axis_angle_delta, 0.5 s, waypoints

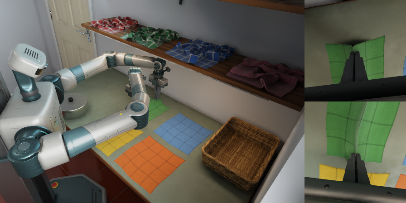R 523 242 837, 0 -1 -100, 57 -82 0, 2. L 691 350 837, 0 0 -100, 57 -82 0, 2. Base. Camera 365 -790 1647, 20 79 -58, 97 -22 4

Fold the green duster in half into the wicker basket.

right position: 0.0 0.0 1.8; rotation: -0.85 0.53 0.04 0.1; gripper: 0.0
left position: 0.0 0.0 1.6; rotation: -0.18 0.37 -0.91 0.7; gripper: 0.0
base: 0.0 0.0 0.0
